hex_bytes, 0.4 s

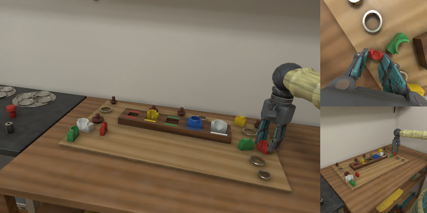R 402 413 665, 0 100 0, -55 0 84, 37. Base. Camera 461, 3 42 91, 100 -7 0

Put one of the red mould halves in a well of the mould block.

8998D557D7F98047E5B8A800800800
